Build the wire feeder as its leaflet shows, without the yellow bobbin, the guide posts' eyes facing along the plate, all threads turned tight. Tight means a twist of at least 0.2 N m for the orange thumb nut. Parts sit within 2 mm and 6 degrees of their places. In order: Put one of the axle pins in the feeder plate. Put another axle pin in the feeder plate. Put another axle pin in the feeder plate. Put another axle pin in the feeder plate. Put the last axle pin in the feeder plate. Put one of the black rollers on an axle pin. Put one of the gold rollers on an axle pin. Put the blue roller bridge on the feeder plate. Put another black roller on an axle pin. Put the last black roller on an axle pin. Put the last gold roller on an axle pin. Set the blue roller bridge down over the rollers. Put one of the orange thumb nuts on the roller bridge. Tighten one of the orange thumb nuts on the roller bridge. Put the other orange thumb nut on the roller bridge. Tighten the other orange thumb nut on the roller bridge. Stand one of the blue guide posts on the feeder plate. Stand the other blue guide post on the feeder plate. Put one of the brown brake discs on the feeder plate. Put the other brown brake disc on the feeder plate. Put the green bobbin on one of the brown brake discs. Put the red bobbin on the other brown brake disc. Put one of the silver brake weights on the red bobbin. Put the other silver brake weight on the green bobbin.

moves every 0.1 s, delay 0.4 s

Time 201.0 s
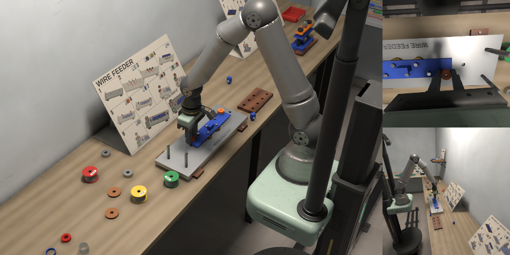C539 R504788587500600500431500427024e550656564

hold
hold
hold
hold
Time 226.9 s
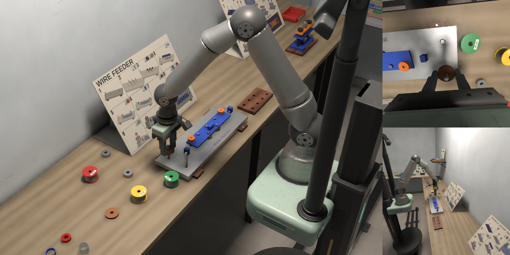C539 R484787569500600500443500418043e541659558

hold
hold
R500500500500500500511
hold
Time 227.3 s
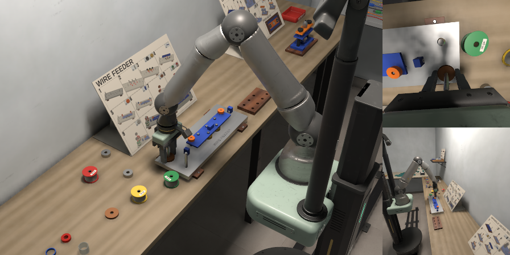C539 R484793569500600500443500418043e537662559

hold
hold
R500495499
R500486499
R499472498
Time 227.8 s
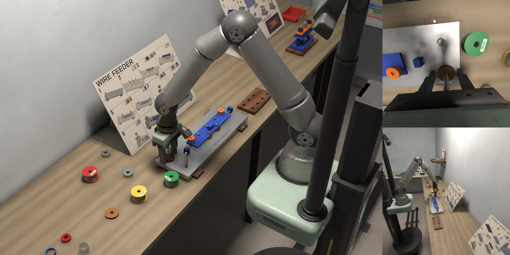C539 R484793569500600500443500418054e537662559

R497458496
R489458486500500500506
R478471471
R471485460
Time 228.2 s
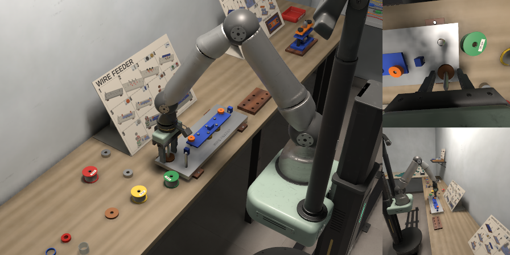C539 R484789568500600500443500418054e541659558

R468495456
R467499455
R467501455
R468500455
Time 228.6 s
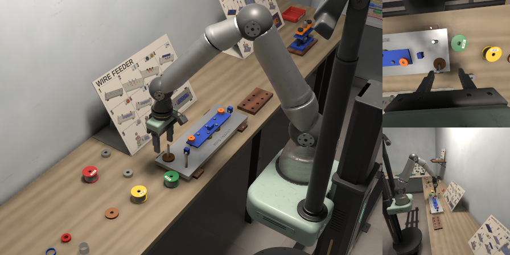C539 R477774559500600500443500418060e544656551

R467500455
R467501456
R467501456
R470505459
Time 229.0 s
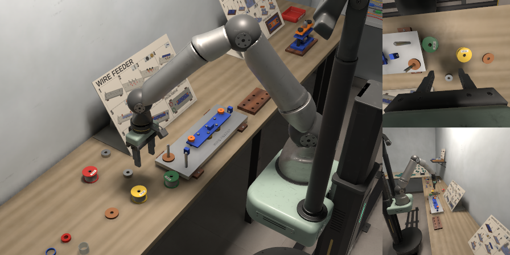C539 R462773540500600500443500418060e534662544

R475513465
R482522475
R489531486
R495533494
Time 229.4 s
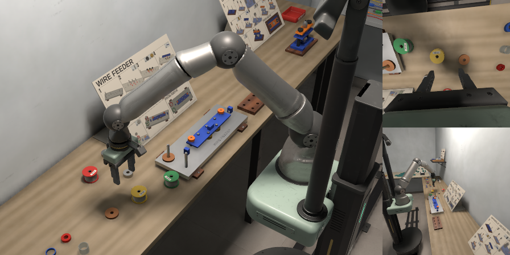C539 R448773520500600500443500418060e524672535

R499528498
R500518500
R500507500
hold
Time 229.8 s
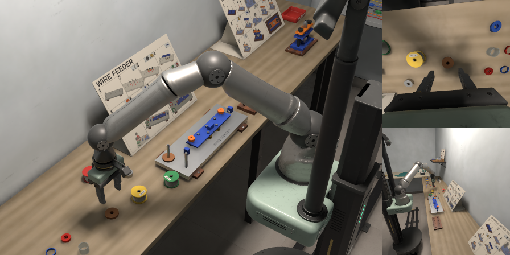C539 R441784511500600500443501418060e516682531

hold
hold
R500508500
R500516500
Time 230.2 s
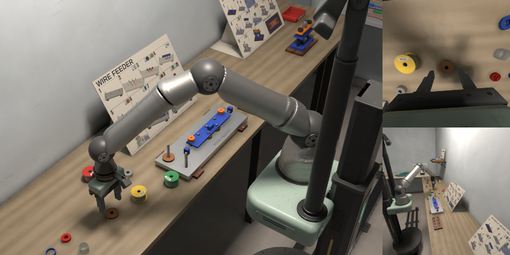C539 R441791511500600500443500418060e515683531

R500521500
R500520500
R500514500
R499506500
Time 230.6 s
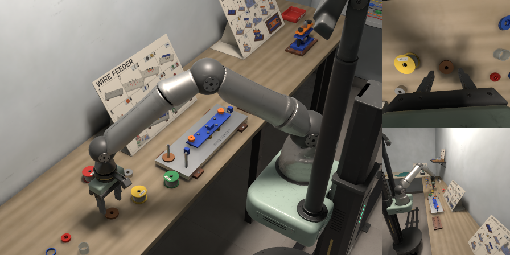C539 R441793511500600500443500418060e514685530

R500502500
hold
R500500501500500500460
R500500501500500500460
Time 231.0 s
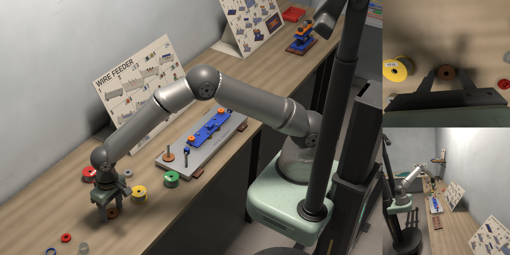C539 R440800511500600500443500418060e512688530

R500500500500500500460
R500500499500500500490
R500500500500500499490
R500500500500500499490
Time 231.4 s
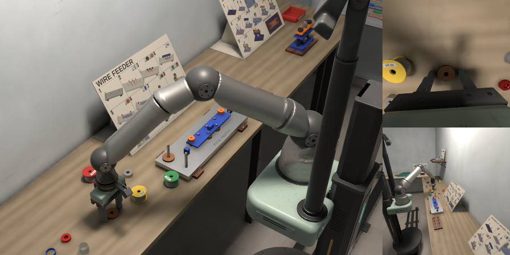C539 R440800511500600500443500418042e512689530

hold
R500500500
hold
hold
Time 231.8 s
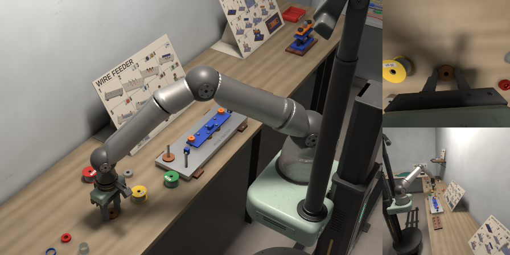C539 R440800511500600500443500418042e511689530

hold
R500491500
R501480501
R507467505
R514460511
R526466521
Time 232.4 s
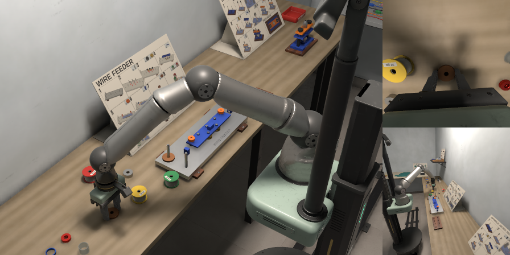C539 R440799511501600500443500418042e512688530

R535479529
R540487533
R541489533
R542490534
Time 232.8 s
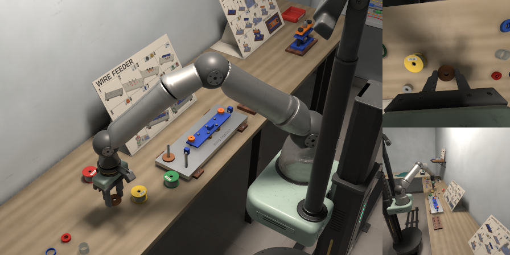C539 R447784516500600500443500418042e520676534

R541491534
R541491534
R541490533
R542490533
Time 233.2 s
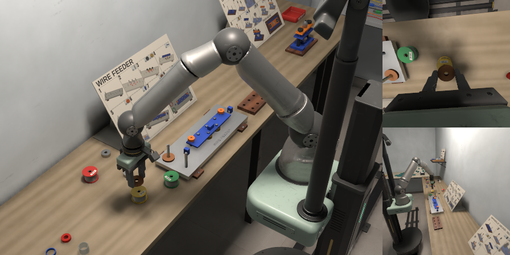C539 R465779531500600500443500418042e534662541

R541491533
R538493532500500500500
R534497528
R523504519
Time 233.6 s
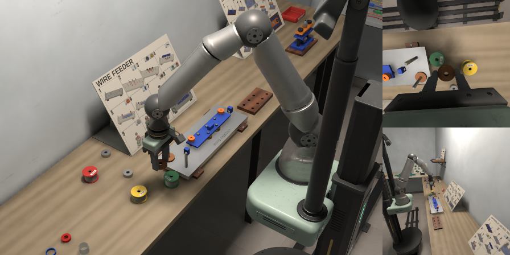C539 R483775545500600500443500418042e549653546

R513510511
R505508505
hold
hold
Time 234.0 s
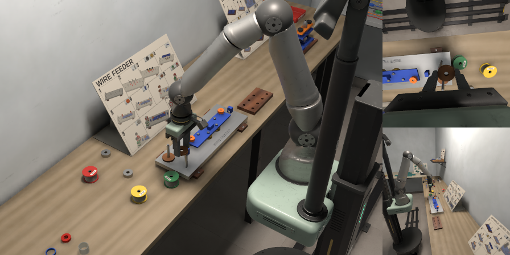C539 R498774557500600500443499418042e559649549

R500500500
hold
R500502500
R500504500
R500505500
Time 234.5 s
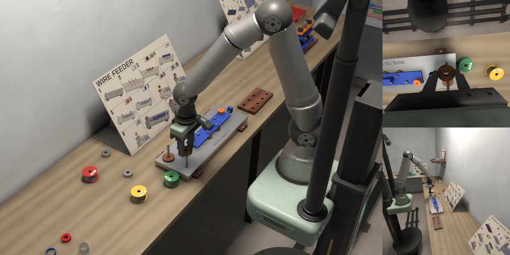C539 R499776558500600500443500418042e558649549

R500505500
R500505500
R500504499
R500502499
R500501500
